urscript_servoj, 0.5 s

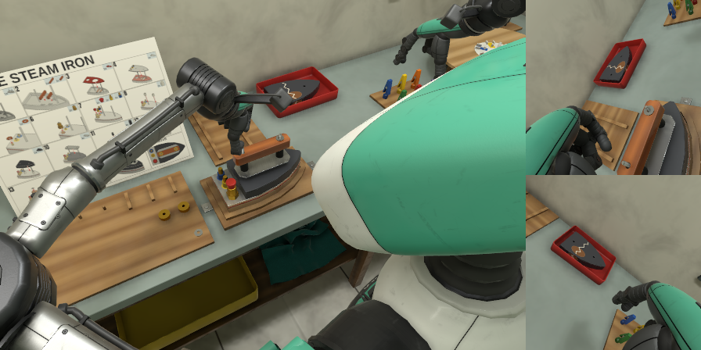R joints 99 112 -57 130 91 -80 32, 381 -419 242, 1 0 -100, 98 -20 1, 96, tips 15 -12 123, 24 106 124, 6 106 125, -10 40 66, -21 40 59. L joints 121 33 -95 106 90 -57 29, 501 -42 186, 1 -1 -100, -66 76 -1, 20, tips 16 -22 106, 17 -70 107, 6 -43 74, -10 -40 66, -21 -39 59. Torso joints 174. Base. Camera 73 240 655, 53 -40 -75, -63 -78 -2
servoj([1.7248, 1.9577, -0.9896, 2.2694, 1.5893, -1.3960, 0.5577]) # right
rq_move(0) # right
set_thumb([0.015, -0.012, 0.123]) # right
set_index([0.024, 0.106, 0.124]) # right
set_middle([0.006, 0.106, 0.125]) # right
set_ring([-0.010, 0.040, 0.066]) # right
set_little([-0.021, 0.040, 0.059]) # right
servoj([2.1183, 0.5686, -1.6538, 1.8543, 1.5644, -0.9968, 0.5069]) # left
rq_move(202) # left
set_thumb([0.016, -0.022, 0.106]) # left
set_index([0.017, -0.070, 0.107]) # left
set_middle([0.006, -0.043, 0.074]) # left
set_ring([-0.010, -0.040, 0.066]) # left
set_little([-0.021, -0.039, 0.059]) # left
set_torso([0.174])
set_base([0.000, 0.000, 0.0000])

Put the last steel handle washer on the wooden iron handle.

set_thumb([0.015, -0.013, 0.123]) # right
set_middle([0.006, 0.107, 0.125]) # right
servoj([2.1142, 0.8312, -1.8001, 2.1311, 1.2430, -1.0464, 0.9669]) # left
rq_move(213) # left
set_thumb([0.017, -0.025, 0.106]) # left
set_index([0.017, -0.068, 0.107]) # left
set_middle([0.006, -0.043, 0.073]) # left
